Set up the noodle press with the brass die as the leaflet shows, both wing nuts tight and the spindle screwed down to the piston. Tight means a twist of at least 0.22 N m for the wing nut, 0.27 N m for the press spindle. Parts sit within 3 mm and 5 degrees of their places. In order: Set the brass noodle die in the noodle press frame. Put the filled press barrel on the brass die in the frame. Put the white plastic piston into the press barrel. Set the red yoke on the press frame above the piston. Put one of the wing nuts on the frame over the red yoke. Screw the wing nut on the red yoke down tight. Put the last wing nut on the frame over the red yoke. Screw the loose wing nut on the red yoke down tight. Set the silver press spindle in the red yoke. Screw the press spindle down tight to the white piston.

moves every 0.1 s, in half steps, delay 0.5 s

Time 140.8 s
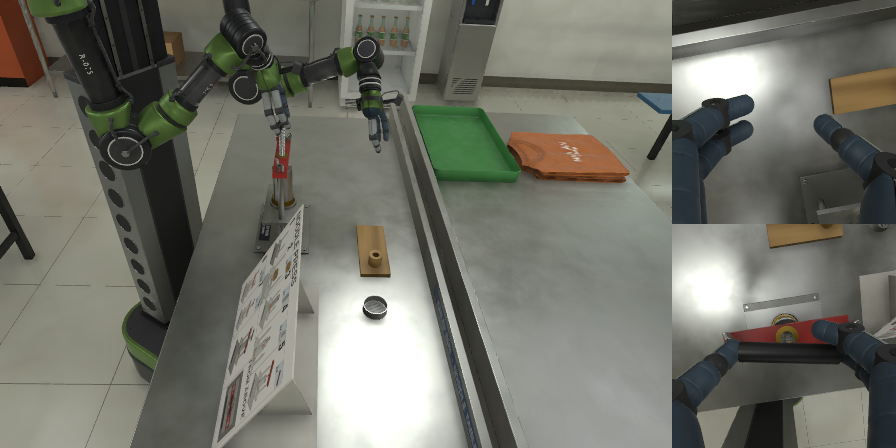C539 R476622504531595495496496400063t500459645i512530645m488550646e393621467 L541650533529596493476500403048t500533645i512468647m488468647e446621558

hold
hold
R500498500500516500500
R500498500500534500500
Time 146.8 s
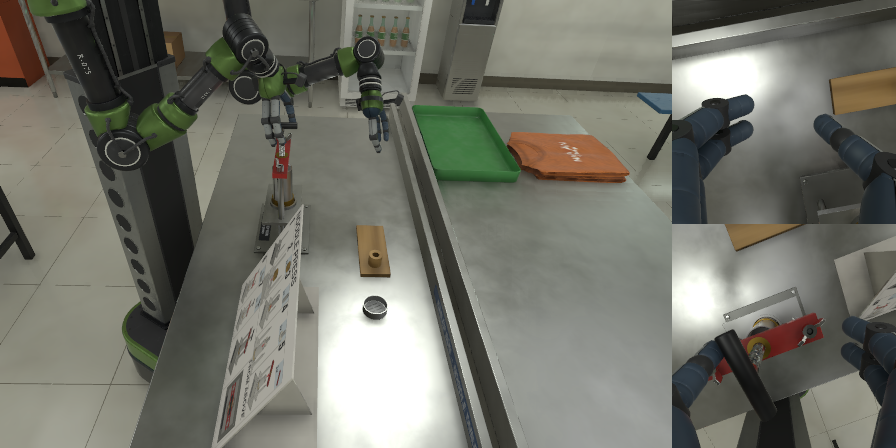C539 R479624490524596488477493403095t500441645i512553646m488554647e393621466 L541650533529596493476500403048t500533645i512468647m488468647e446621558

R461502566500486500500
R497502579500488500500
R537500567500488500500t500498500
R563500546500488500500t500496500
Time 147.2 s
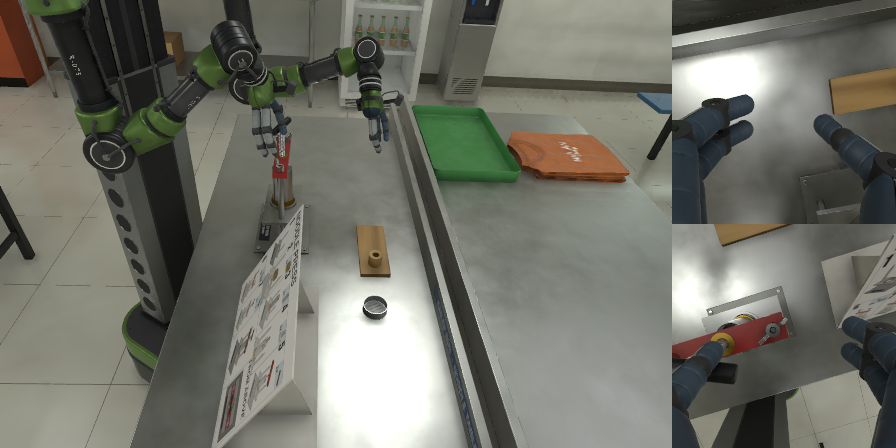C539 R470624482525596490483494402092t500444645i512553646m488554647e385621464 L541650533529596493476500403048t500533645i512468647m488468647e446621558

R554500524t500495500
Rt500495500
R509498502t500496500
hold
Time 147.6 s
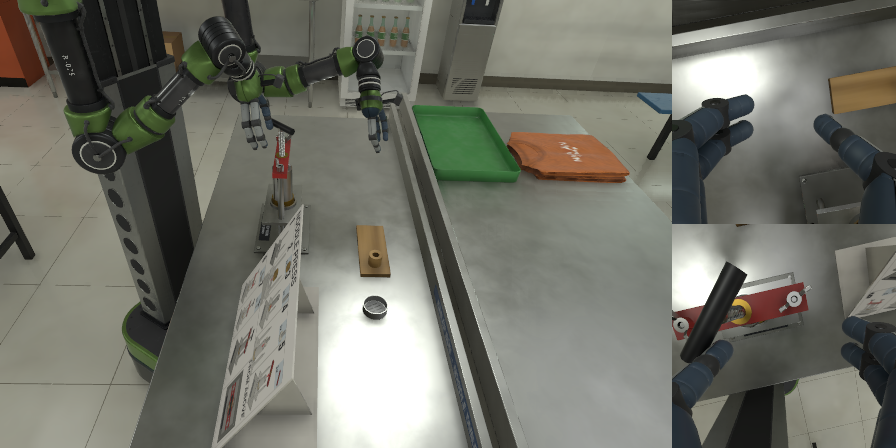C539 R467624493526596491491493401087t500449645i512553646m488554647e385621464 L541650533529596493476500403048t500533645i512468647m488468647e446621558

hold
R497498498500500500500
R498500499t500501500
Rt500502500
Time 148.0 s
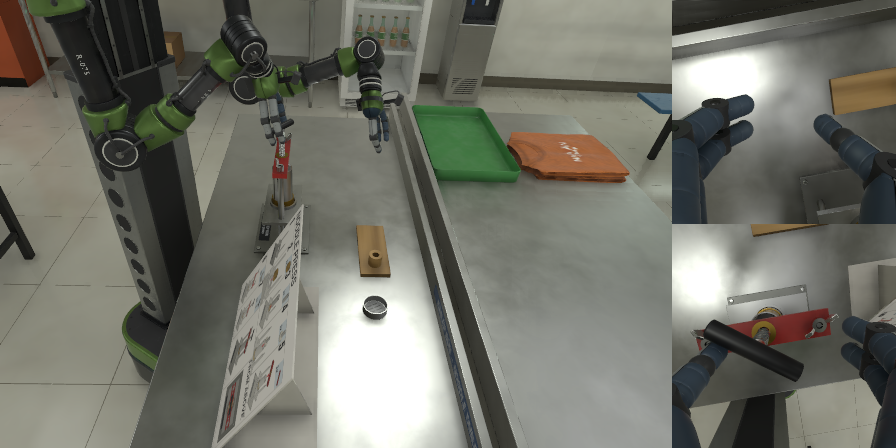C539 R475625497526596492495493400093t500444645i512553646m488554647e392621466 L541650533529596493476500403048t500533645i512468647m488468647e446621558

R510500493
R534500478t500502500
R543500457t500503500
R536500434t500503501
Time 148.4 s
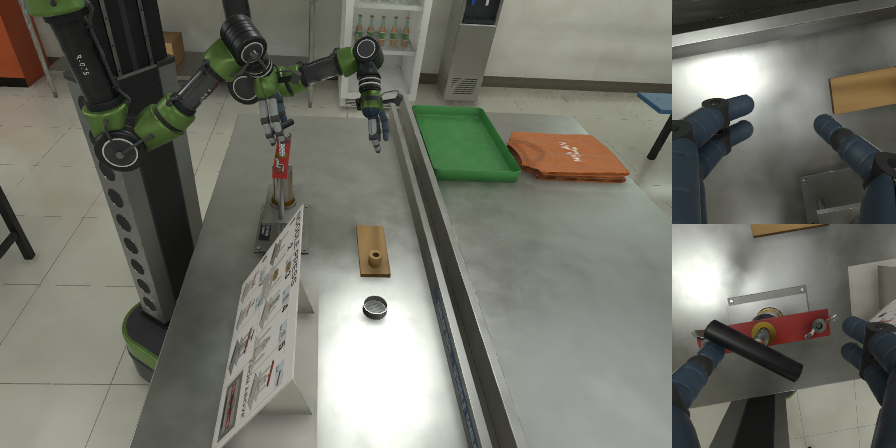C539 R475624496526596492495493400094t500442645i512553646m488554647e392621466 L541650533529596493476500403048t500533645i512468647m488468647e446621558

R503500424t500503501
R467500429t500504501
R434502451
R415502485t500505500
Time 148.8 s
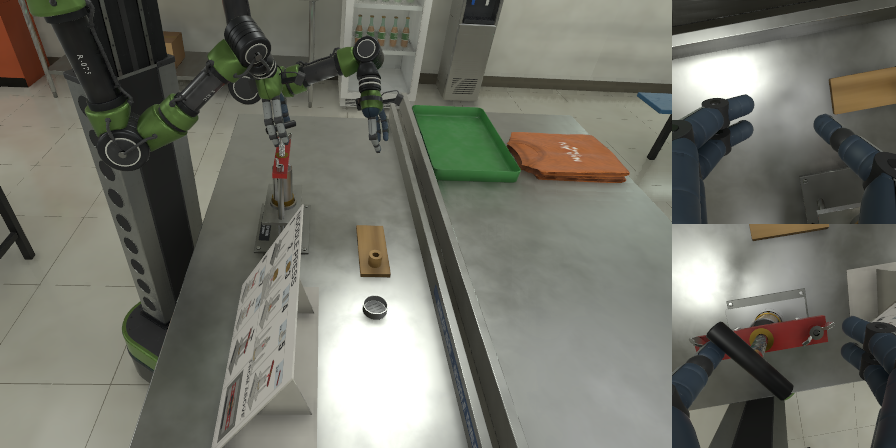C539 R479625494526596492495493400094t500443645i512553646m488554647e395621467 L541650533529596493476500403048t500533645i512468647m488468647e446621558

R419502523
R439500559t500502500
R476500577
R514500579t500498500
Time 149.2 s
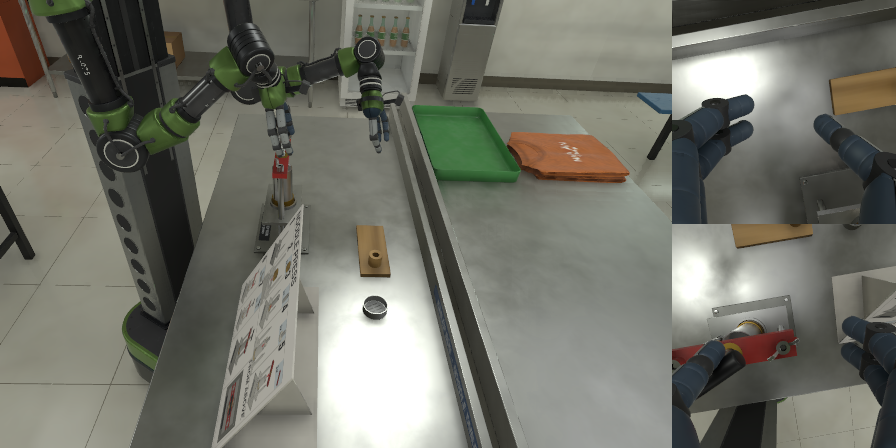C539 R477625482526596493494494400093t500444646i512553646m488554647e391621465 L541650533529596493476500403048t500533645i512468647m488468647e446621558

R549502561t500496500
R573500533t500494499
R576500496t500494499
R567500459t500495499
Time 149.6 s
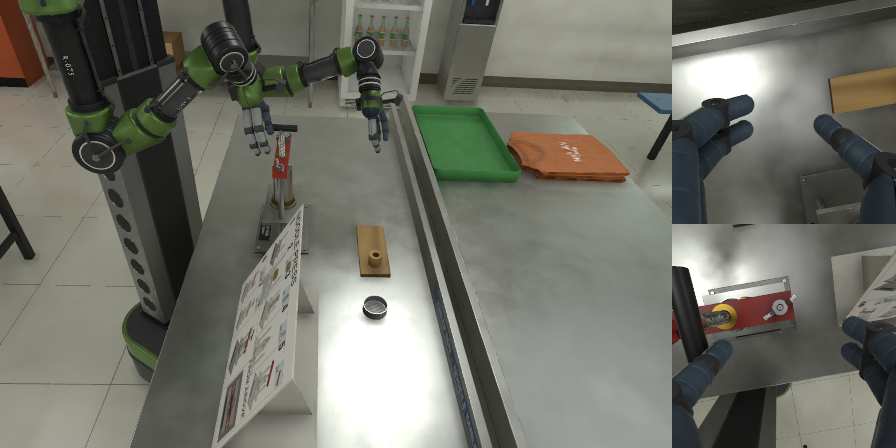C539 R466625489526596492494493400086t500450646i512553646m488554647e382621464 L541650533529596493476500403048t500533645i512468647m488468647e446621558

R538500431t500497500
R501500417
R462500428t500502501
R432500450t500504501
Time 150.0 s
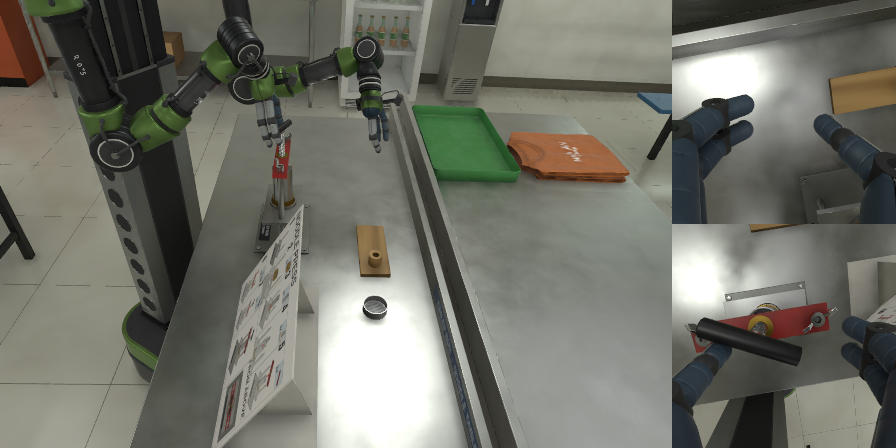C539 R476626496526596492495493400091t500445645i512553646m488554647e393621466 L541650533529596493476500403048t500533645i512468647m488468647e447621558

R419502488t500505501
R419502523t500505500
R440502558t500504500
R473500578
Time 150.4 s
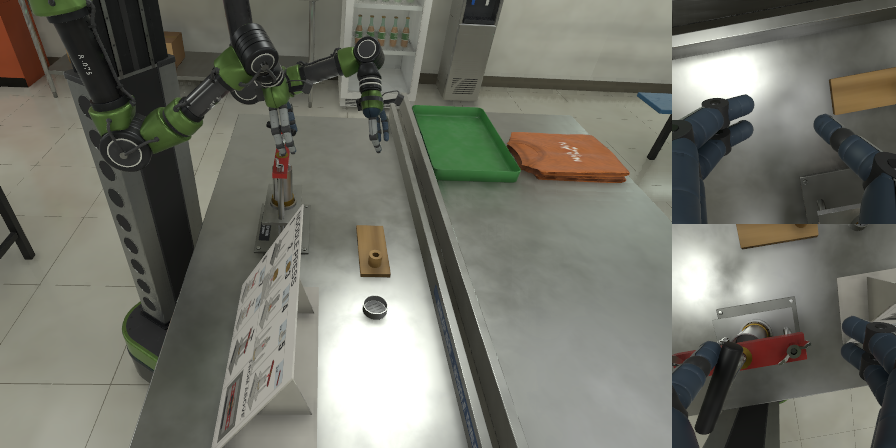C539 R480626484526596493495494400097t500440645i512553646m488554647e394621465 L541650533529596493476500403048t500533645i512468647m488468647e446621558

R513500578t500499500
R550500563t500496500
R571500532t500495499
R578500494t500494499
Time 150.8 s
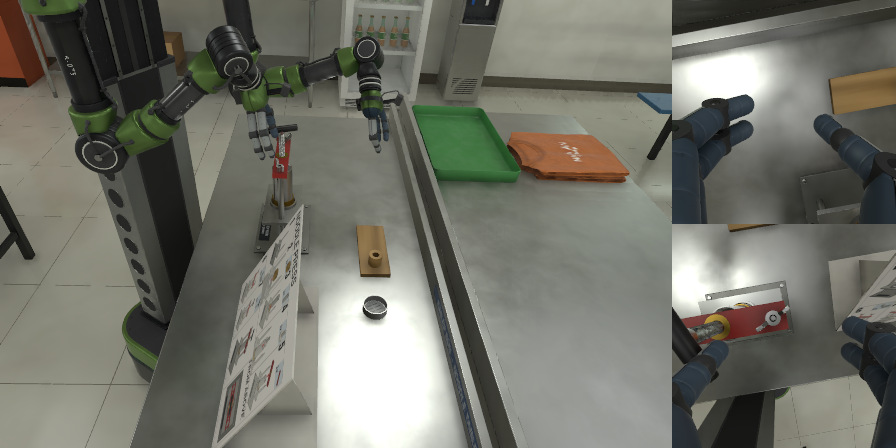C539 R467626485526596492494494400089t500448646i512553646m488554647e382621464 L541650533529596493476500403048t500533645i512468647m488468647e446621558

R564500466
R538500454t500498500
R512500451
R495500454
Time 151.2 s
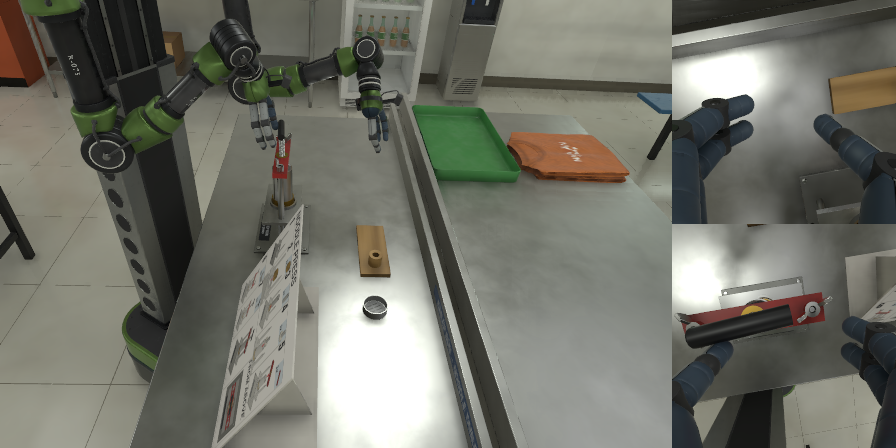C539 R472626496526596492495493400089t500447646i512553646m488554647e389621466 L541650533529596493476500403048t500533645i512468647m488468647e447621558

R485500458t500503501
R477500462t500504501
R469500468t500505501
R463500476t500506500
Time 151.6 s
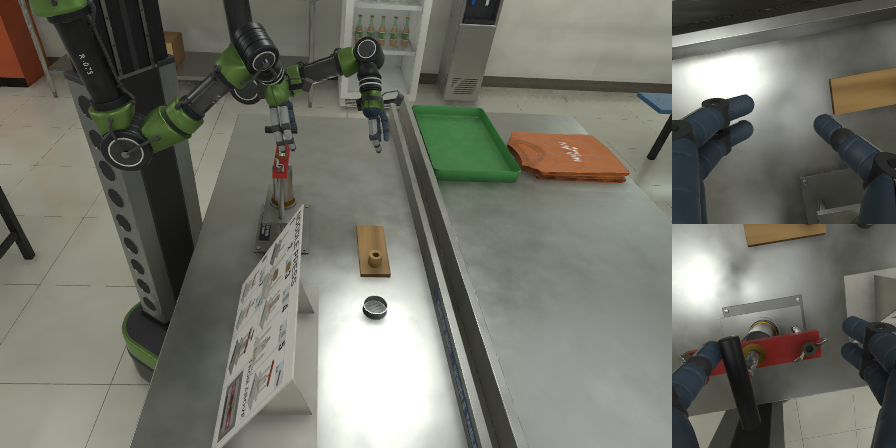C539 R481627490526596492495493400095t500441645i512553646m488554647e395621466 L541650533529596493476500403048t500533645i512468647m488468647e446621558

R465500483
Rt500507501
R478500493t500509501
Rt500510501
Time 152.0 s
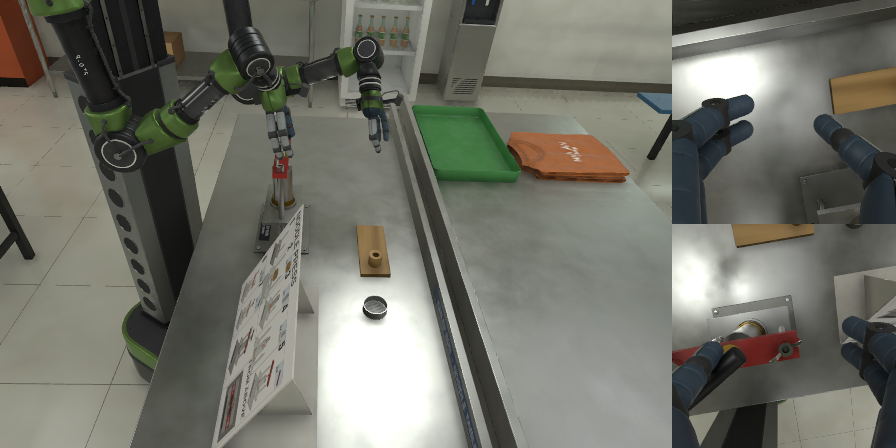C539 R479627484526596492494494400095t500441645i512553646m488554647e392621465 L541650533529596493476500403048t500533645i512468647m488468647e446621558

Rt500511501
Rt500512501
Rt500513502
Rt500514502
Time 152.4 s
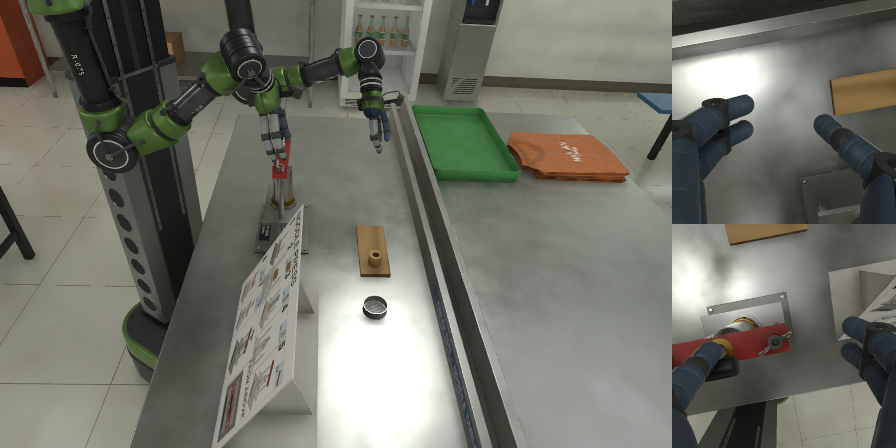C539 R477627482527596492492494401097t500440645i512553646m488554647e389621464 L542651533528596493476500403048t500533645i512468647m488468647e446621558

R487500497t500514502
R497500500t500514501
R508500503t500514501
R517500511
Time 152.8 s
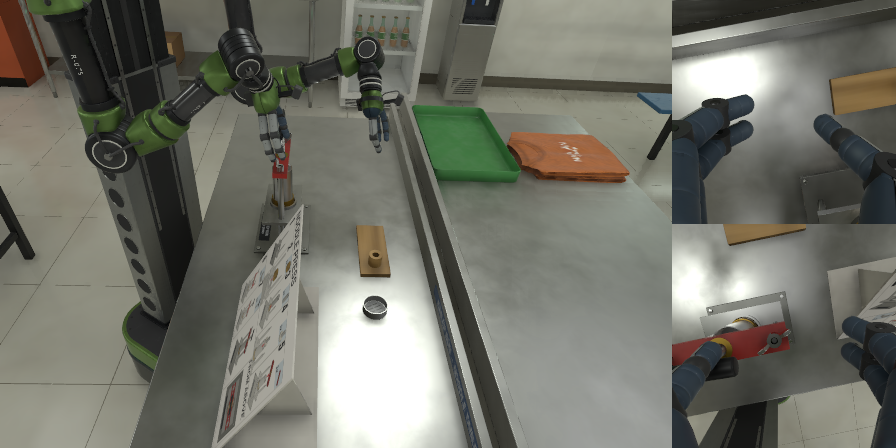C539 R476627482527596492491494401096t500441645i512553646m488554647e388621464 L541650533528596493476500403048t500533645i512468647m488468647e446621558

R522494514
R521486516t500501500
R513476513t500492499
R507470508t500490499
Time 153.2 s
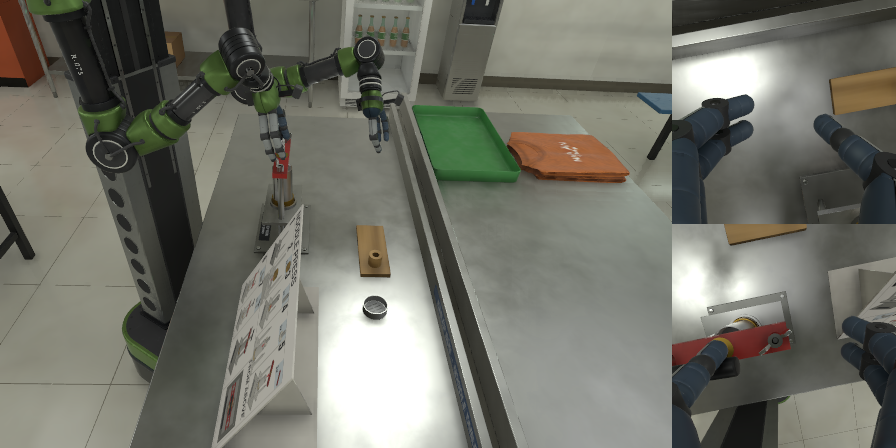C539 R477627482526596492492494401087t500449646i512553646m488554647e390621465 L541650533529596493476500403048t500533645i512468647m488468647e446621558

R504466505502500497500
R504470508506502495500
R515474517512502491500t500498500
R535478537517502491500
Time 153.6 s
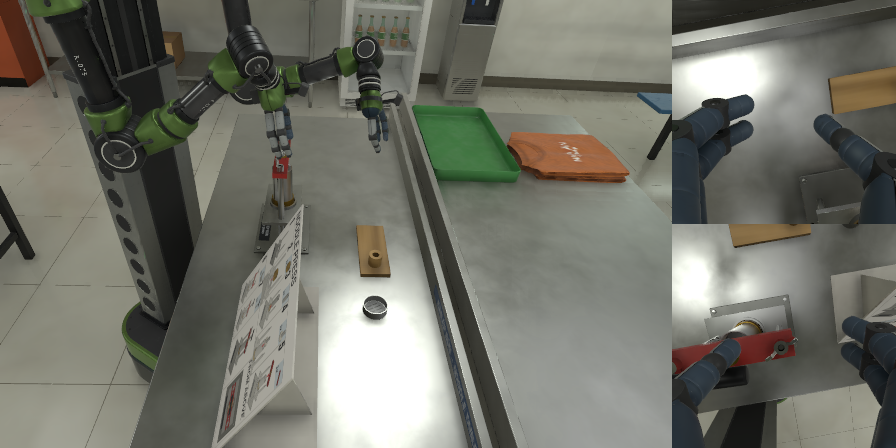C539 R480625484526596492494493400083t500454646i512553646m488554647e395621465 L541650533529596493476500403048t500533645i512468647m488468647e446621558

R552476553519500492500
R565468563519496495500
R566464561517494498500
R554466552513494500500
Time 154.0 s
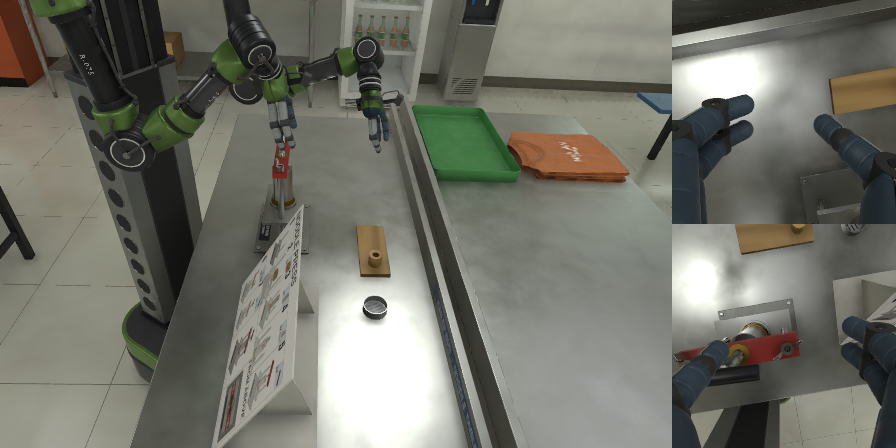C539 R482620486528596495494497400091t500446645i512553646m488554647e398620465 L541650533529596493476500403048t500533645i512468647m488468647e446621558

R537476537508494499500
R517486521
hold
hold
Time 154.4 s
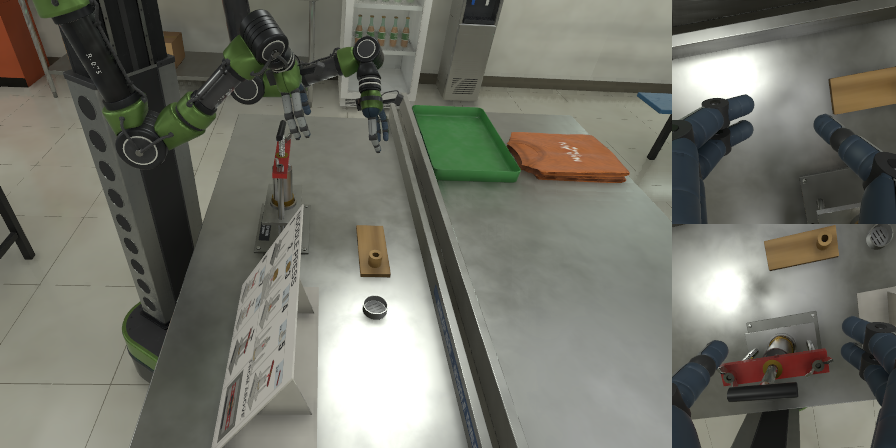C539 R492615496531595505495507400092t500445645i512553646m488554647e408618467 L541650533529596493476500403048t500533645i512468647m488468647e446621558

hold
R498498499
hold
hold
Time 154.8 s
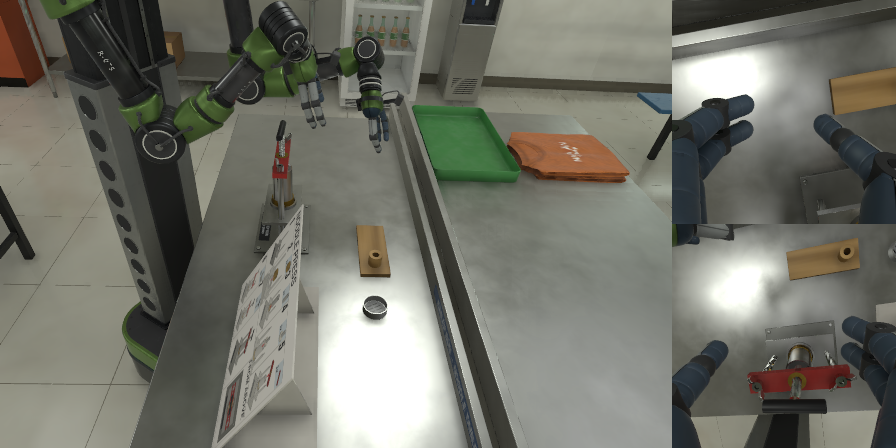C539 R497612501531595510497511401092t500445645i512553646m488554647e414616469 L541650533529596493476500403048t500533645i512468647m488468647e446621558

hold
hold
hold
hold
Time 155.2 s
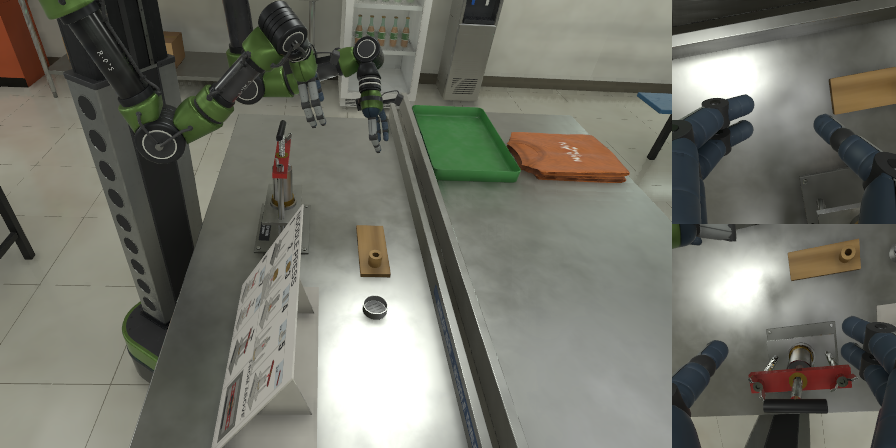C539 R497612501531594510498511401092t500445645i512553646m488554647e414616469 L541650533529596493476500403048t500533645i512468647m488468647e446621558

hold
hold
hold
hold
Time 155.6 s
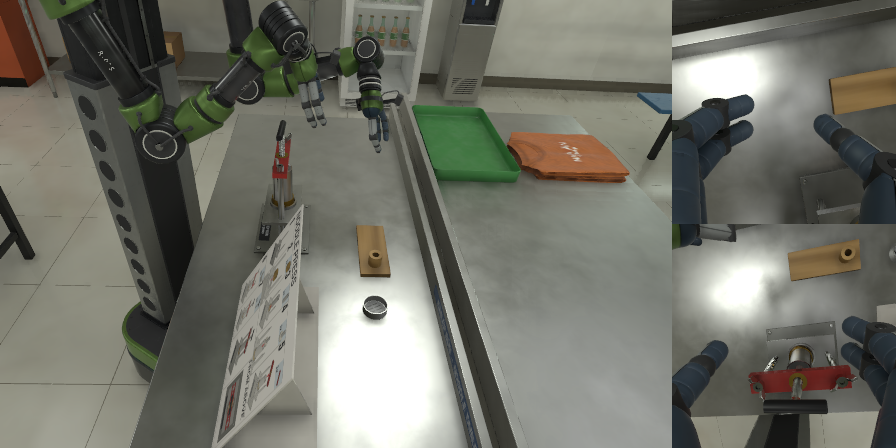C539 R497612501531594510498511401092t500445645i512553646m488554647e414616469 L541650533529596493476500403048t500533645i512468647m488468647e446621558

hold
hold
hold
hold
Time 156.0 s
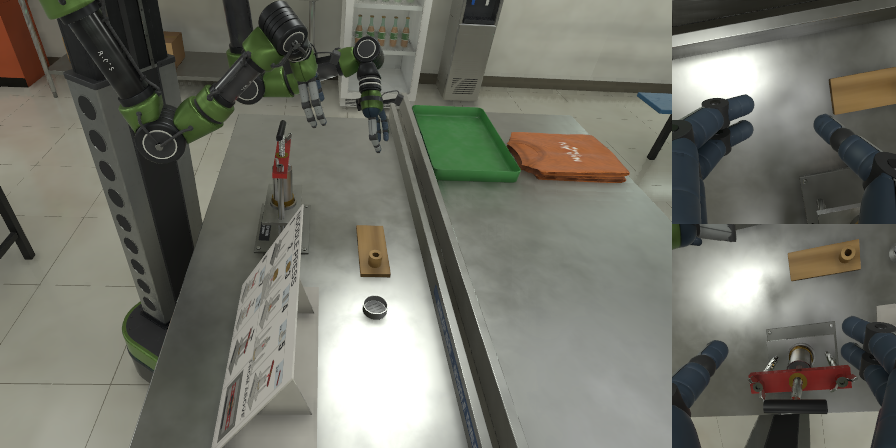C539 R497612501531594510498511401092t500445645i512553646m488554647e414616469 L541650533529596493476500403048t500533645i512468647m488468647e446621558

hold
hold
hold
hold
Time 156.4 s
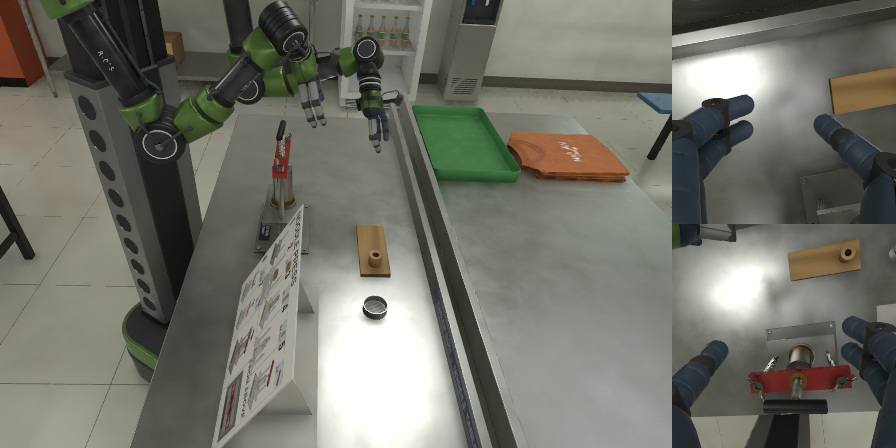C539 R497612501531594510498511401092t500445645i512553646m488554647e414616469 L541650533529596493476500403048t500533645i512468647m488468647e446621558

done
